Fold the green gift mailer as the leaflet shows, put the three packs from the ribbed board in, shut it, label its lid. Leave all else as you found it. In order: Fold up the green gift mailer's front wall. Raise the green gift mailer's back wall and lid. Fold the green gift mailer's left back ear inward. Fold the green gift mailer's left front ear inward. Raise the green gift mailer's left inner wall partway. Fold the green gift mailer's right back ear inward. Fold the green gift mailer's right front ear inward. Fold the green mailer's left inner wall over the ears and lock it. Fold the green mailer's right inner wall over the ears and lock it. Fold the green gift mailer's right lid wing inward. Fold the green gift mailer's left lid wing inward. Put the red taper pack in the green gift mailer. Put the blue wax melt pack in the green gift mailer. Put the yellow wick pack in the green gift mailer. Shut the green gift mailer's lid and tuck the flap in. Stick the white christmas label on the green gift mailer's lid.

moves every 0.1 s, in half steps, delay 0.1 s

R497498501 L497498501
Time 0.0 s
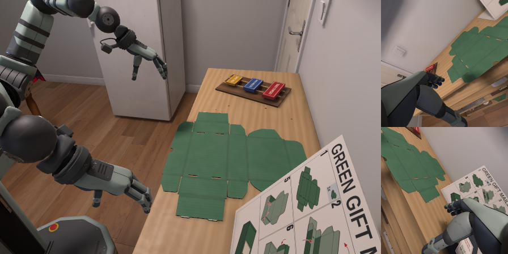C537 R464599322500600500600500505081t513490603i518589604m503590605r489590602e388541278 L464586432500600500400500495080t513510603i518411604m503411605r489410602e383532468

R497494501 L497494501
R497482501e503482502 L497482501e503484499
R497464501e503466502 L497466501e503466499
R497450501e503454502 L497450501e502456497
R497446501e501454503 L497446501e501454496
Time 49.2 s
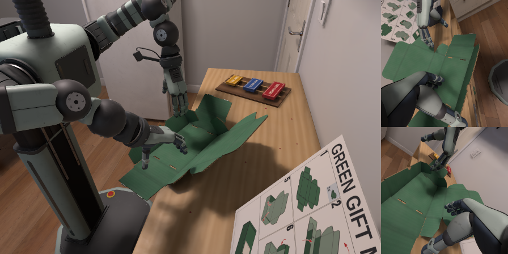C537 R480604354506600505578492562081t513489603i518589604m503589606r489590602e401540300 L481601412477592532452461579080t513511603i518410604m503410605r490410602e477531480

R489496430503478495500 L486540478502466504500
R493498467501488498500 L485544480500466500500
R499498494498496499500 L485548480498464499500
L486548481498462499500e505512460
L488538485500470500500e499502466
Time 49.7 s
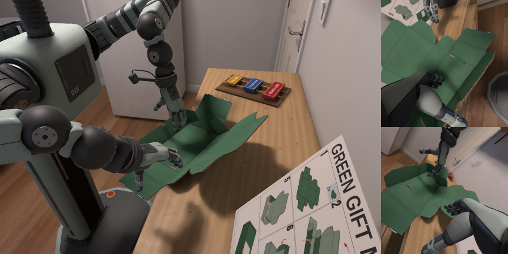C537 R478604344508599508571489570081t513489603i518589604m503589606r489590602e395545298 L477613405466591523430459559080t513511603i518410604m503410605r490410602e479534470

hold
L496502499
hold
hold
hold
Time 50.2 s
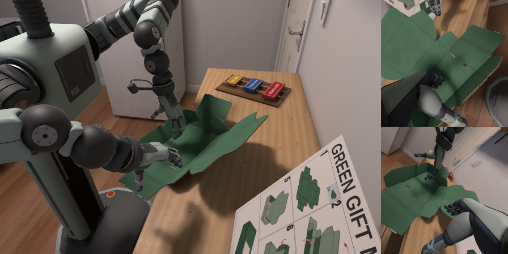C537 R478604344508599508571489570081t513489603i518589604m503589606r489590602e395545298 L476615404465591521426459554080t513511603i518410604m503410605r490410602e479534468

hold
R499500504 L498500503
L498500506
hold
hold
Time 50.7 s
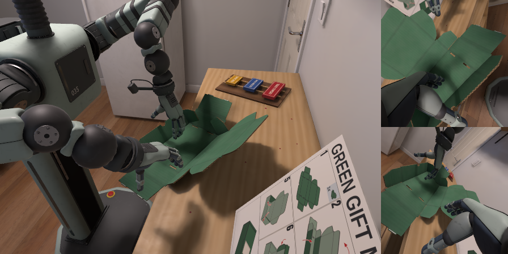C537 R479604345508599508571489570081t513489603i518589604m503589606r489590602e396545298 L476615404465591521426459554080t513511603i518410604m503410605r490410602e479534468

hold
hold
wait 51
L506498499495510497500
L513496499491518492500
L517496499489522491500
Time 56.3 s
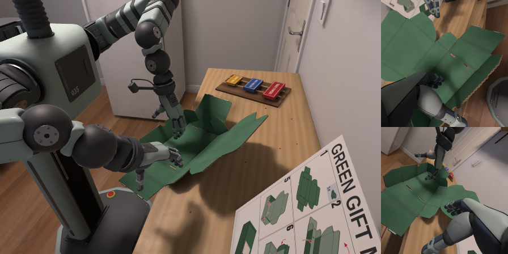C537 R479604345508599508571489570081t513489603i518589604m503589606r489590602e396545298 L478615404469593521429463560080t513511603i518410604m503410605r490410602e479534470

L517494499491524492500
L517496497491524492500
L517496497489524491500
L516496498489524491500
L517496499491522492500
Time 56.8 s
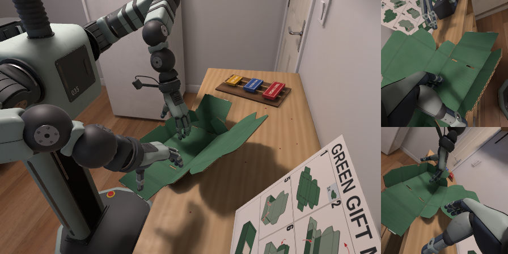C537 R479604345508599508571489570081t513489603i518589604m503589606r489590602e396545298 L483614403481597518442474577080t513511603i518410604m503410605r490410602e480535476

L517496499490522493500
L516498498490524493500
L516498498491524492500
L514498500491524492500
L514500500490524493500
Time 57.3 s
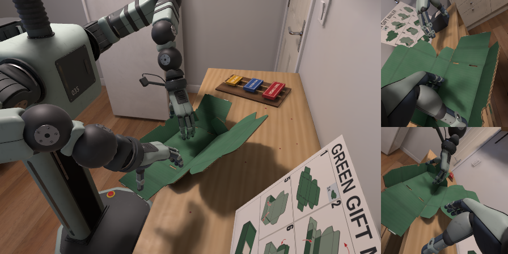C537 R479604345508599508571489570081t513489603i518589604m503589606r489590602e396545298 L488614402491599513458484590080t513511603i518410604m503410605r490410602e480538482

L513502499492524494500
L511504498492524494500e507524519
L510504499492524494500
L510506499491524496500
L507510500492526497500
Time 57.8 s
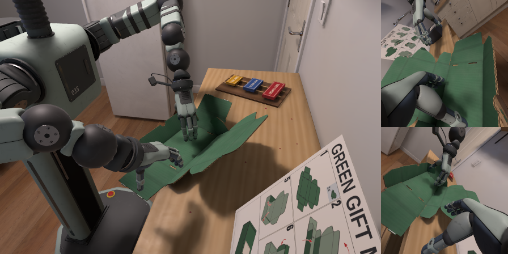C537 R479604345508599508571489570081t513489603i518589604m503589606r489590602e396545298 L492615400498600506479493598080t513511603i518410604m503410605r490410602e481543486

L507510500492526497500
L507510500492524497500
L506512499492524497500
L506512499492526497500
L506514499494526498500
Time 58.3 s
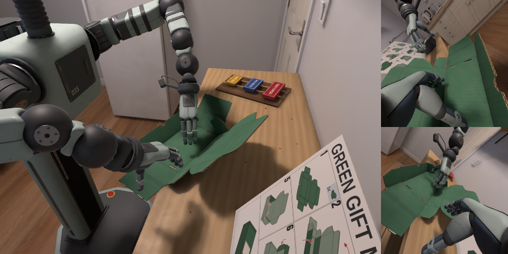C537 R479604345508599508571489570081t513489603i518589604m503589606r489590602e396545298 L494618400501600500502500600080t513511603i518410604m503410605r490410602e482547488

L504516501494526498500
L504524501494524498500
L504534501496520499500
L500536500
L499532502498504499500
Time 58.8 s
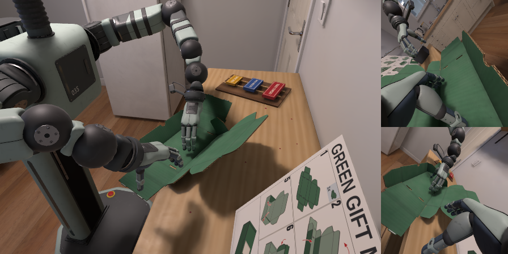C537 R479604345508599508571489570081t513489603i518589604m503589606r489590602e395545298 L496626399501600495521504598080t513511603i518410604m503410605r490410602e484551486

L499520502
L498508503500498500500
L498508506500490500500
L497506508499480502500t500498501e499516519
L497506508499476502500t501497501
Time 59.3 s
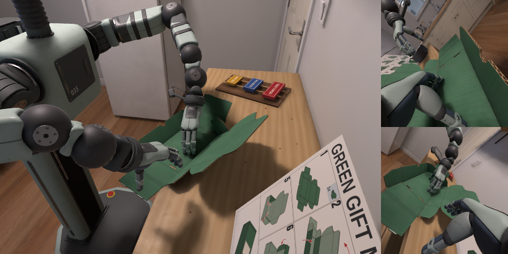C537 R478604345508599508571489570081t513489603i518589604m503589606r489590602e396545298 L496627399503600495515504599080t510512603i518410604m503410605r490410602e484553487

L496506509499476502500t503497501
L494506508500476500500t505498501
L494506508499474502500t507498501
L493506507499474502500t508499501
L493506507499476502500t509499501
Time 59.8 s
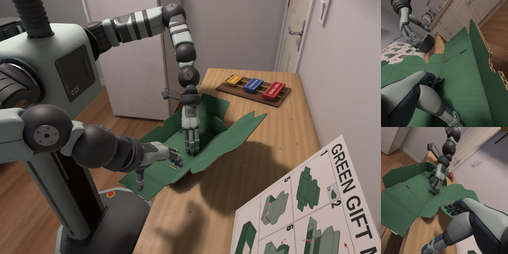C537 R478604345508599508571489570081t513489603i518589604m503589606r489590602e396545298 L495627399503600496494504600080t508510603i518410604m503410605r490410602e483553490

L493506507499476502500m500501500
L494506508499476502500t510498501
R499498502 L496506507500484500500t510498501r497500500
L497508505500492500500t510498501
L497508505t510498501
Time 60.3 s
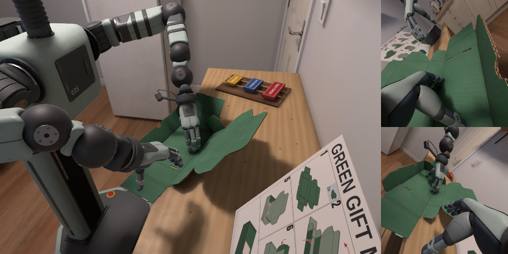C537 R478604345508599508571489570081t513489603i518589604m503589606r489590602e396545298 L495627400504600497480504598080t512511603i518410604m503411605r491410602e483553490

hold
Lr497499500
hold
hold
Lt508497501r497499500
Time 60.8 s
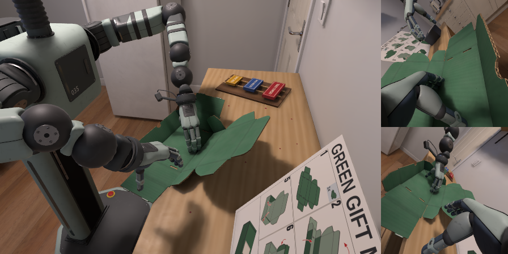C537 R478604345508599508571489570081t513489603i518589604m503589606r489590602e396545298 L495627400504600497480504598080t513511603i518410604m503411605r490410602e483553490

hold
L497508505499490502500r497500500
L494508506499482502500
L494508506497482501500
hold
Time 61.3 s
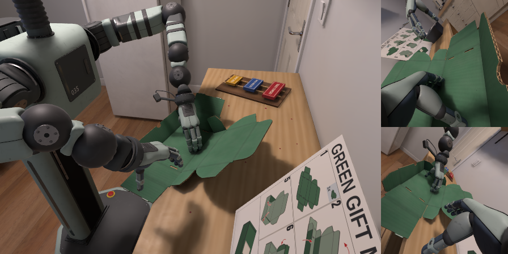C537 R478604345508599508571489570081t513489603i518589604m503589606r489590602e396545298 L495627400505600497473504596080t513511603i518410604m503411605r488409602e483553490

hold
hold
Lr499501501
Lt508497501
Lr500501501
Lt508496501r500501500
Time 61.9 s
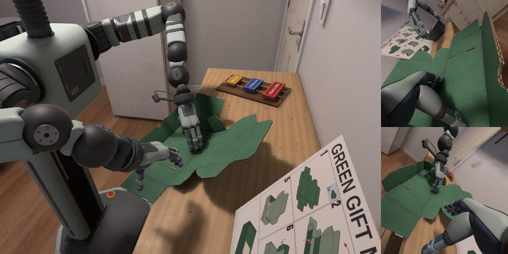C537 R479604345508599508571489570081t513489603i518589604m503589606r489590602e396545298 L495627400505600496472505596080t513511603i518410604m503411605r489410602e483553490

hold
Lt507496501r500501500
Lt507495501
Lt506495501r501501500
hold
Lt505494501
hold
Lt504493501r500499500
hold
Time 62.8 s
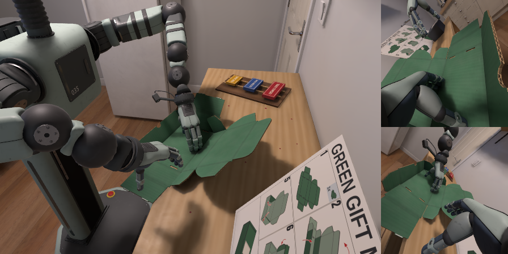C537 R478604345508599508571489570081t513489603i518589604m503589606r489590602e396545298 L495627401504600497472504596080t513509603i518410604m503411605r490411602e483552490

Lt504494501
Lt503494501
Lt504495500
Lt504496500
Lt504497499
Lt504497500
hold
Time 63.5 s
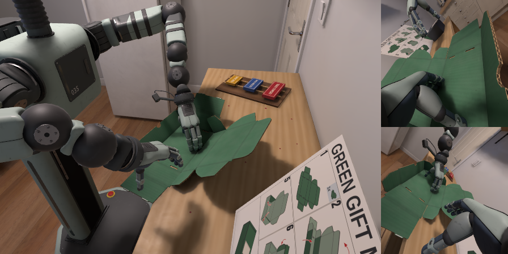C537 R479604345508599508571489570081t513489603i518589604m503589606r489590602e396545298 L495627401504600498471504596080t513510602i518410604m503411605r489410602e483552490

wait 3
Lt504495501
hold
hold
R501500520496490499500t500503501i500494501m500497500r500497500 L492496504497500501500t501487503i500507501m500504500r500503500
R504500541491480496500t500506501i500490501m500494499r500494500 L488484507497502501500t500487503i500510501m500507500r500507500
R504500551489476495500t500509501i500488501m500491500r500491500 L491482511497506501500t499489502i500512501m500510500r500510500
R504500551492476494500t500511501i500493500m500489500r500490500 L492486512499510502500i500506500m500511500r500511500
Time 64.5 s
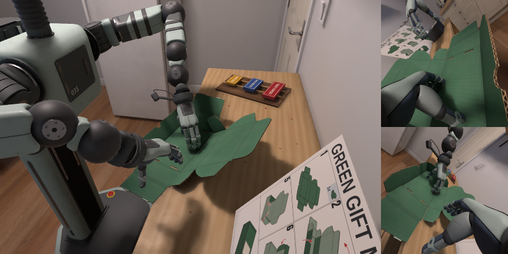C537 R479604350509600504564491576077t513493604i518582605m503585605r490586603e401540300 L493626401503600497473504596070t514500604i518419605m503415605r490415602e482551492

R503500550491474496500i500495500m500495500r500490500 L493492510499514504500i500506500m500506500r500510500
R504500548489474495500i500496500m500495500r500496500 L494494508499514504500t500498500m500505500r500505500
R505500549490476493500t500504500m500496500r500496500 L495496511501516506500t500497500i500503500m500501500r500503500e499508509
R505502549492476494500t500502500m500499500 L495498511501516506500t500483499i500510500m500506500
R504502548491476496500t500516500i500491500m500495500 L493500510501518506500t499500500i500501500m500502500
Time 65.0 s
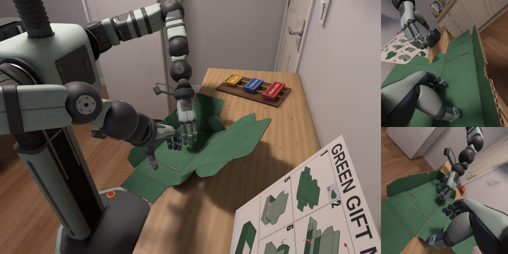C537 R481605362513599498545496589059t513503605i517574605m504576605r490575602e411534306 L492624404499600497485503599056t513494605i518426605m503424605r490425602e482552494

R504500548489476495500t499500500i501500500m500498500 L492498512501520506500t500503500i500499500
R504500548489474495500t500507500i500496500m500497500 L493498514502526508500
R503500545492476494500t500494499i500504500m500501500 L491498518503532509500
R503500528495486497500i500503500m500501500 L491500521502536511500
L489500519502538511500
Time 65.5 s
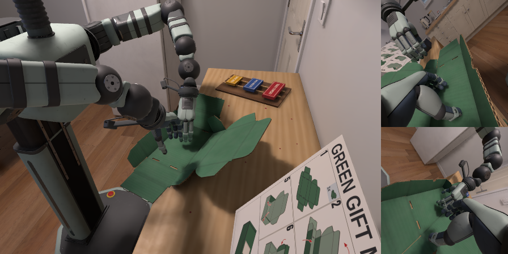C537 R483605374518598492524503597051t513509605i518571605m504573605r490574602e421528313 L490624407492600500509501600055t513494605i518427605m503427605r490426602e482551494

L489500517502536511500
L489498517502536511500
L489498519504536512500
L489500519503534509500
L483508518501522506500
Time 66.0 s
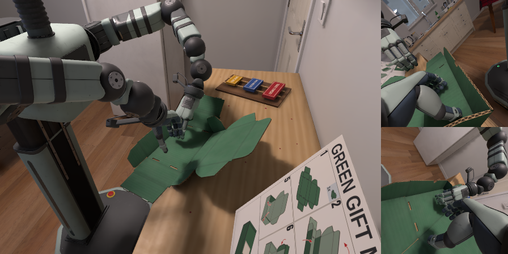C537 R483605374518598492523504597056t513505604i518573605m504574605r490574602e421528313 L487624412482598507541501591055t513495605i518427605m503427605r490426602e483548488

R501500506 L479514517
R522508532 L483510511
R543518555e567508540
R535534545
R514546519
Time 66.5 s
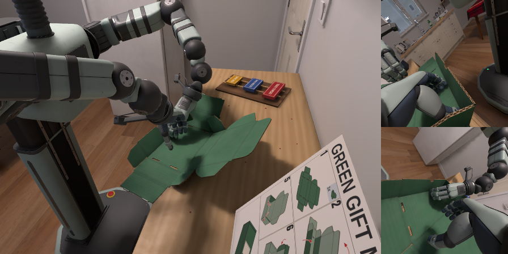C537 R489608381518598492523504597056t513505604i518574605m504574605r490574602e431530319 L484626415481598508547502588055t513495605i518427605m503427605r490426602e483549489

R500550500
R496548495
R497548498
R501546498
R511538495 L497500501500494500500
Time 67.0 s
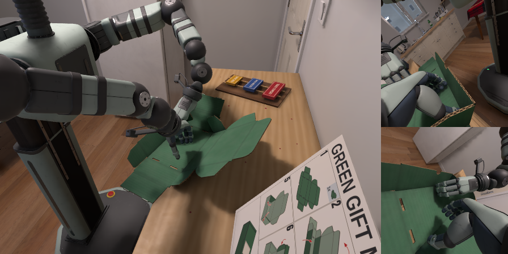C537 R490621381518598492523504597056t513505604i518574605m504574605r490574602e436536319 L484626415481598508547502588055t513495605i518427605m503427605r490426602e483549489

R516526491 L493500500500486500500e499514516
R514514493500494500500 L489498498500484500500
R511504498500486500500 L489498498500484500500
R510504499498484499500i499500500 L491500496500484500500
R512504501498484499500 L491502496500482500500
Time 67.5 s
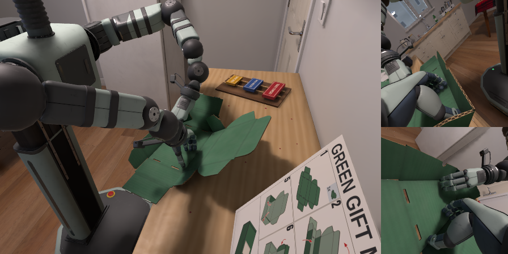C537 R494625381519598494517503599056t513505604i518574605m504574605r490574602e439539320 L483626414480598506536502593056t511495605i518427605m503427605r490426602e482551493

R512504501497484501500 L491502496500482500500t503499500
R512504501497484501500 L489500498499484502500
R511504502497484501500i499499500 L491500496499484502500t504498500
R509504501498484499500 L491500496500482500500t505497500
R511504502498484499500 L489500495500482500500
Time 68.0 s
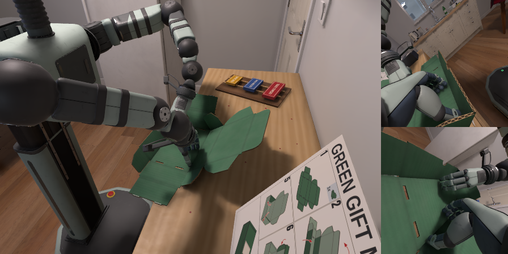C537 R497625381520598497502503600056t513505604i517574605m504574605r490574602e442539324 L481626413479598503522502598057t511496604i518427605m503427605r490426602e481552497

R511504502497484501500 L492500494500484500500t505498500
R511504502497484501500 L501496496499492502500
R508504503498486499500 L508490498499502502500
R499500502 L516488498500506500500
R489496502499500502500i501500501 L516488498t499500500
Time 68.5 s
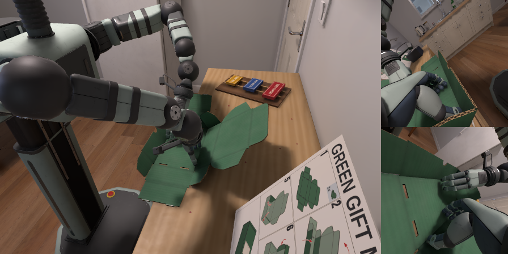C537 R499625382521598499488503599056t514504604i517573605m504574605r490574602e444539327 L482625412479598501515502599055t515494604i518427605m503427605r490426602e481552497

R487494501499502502500 L508492498500502500500t498501500
Lt497501500
hold
Ri500500499
hold
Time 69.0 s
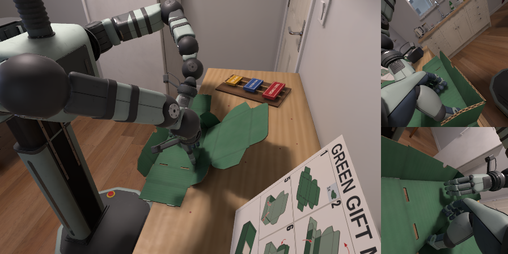C537 R498625382520598499489504599056t513505604i518573606m504574605r490574602e444538326 L483623412479598502516502599055t513495604i518427605m503427605r490426602e481551496

hold
R498498499
hold
hold
R498500499 L498500499
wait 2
R490494501500502500500e496504492
R484490502500504500500
R487490501500504500500
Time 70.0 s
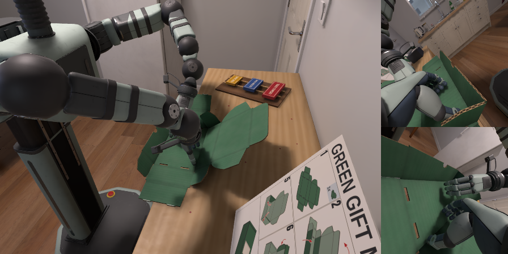C537 R497624382520598498490504599056t513505604i518573605m504574605r490574602e442539325 L484624411479598502516502599056t513495604i518427605m503427605r490426602e481551496

hold
hold
hold
R494486501502510501500t500498500i500503500m500503500r500503500 L499480490501500498500t500503500i500497500m500497500r500497500
R491470499504520505500t500494500i500507500m500506500r500506500 L499464483502498497500t500501500i500499500m500499500r500499500
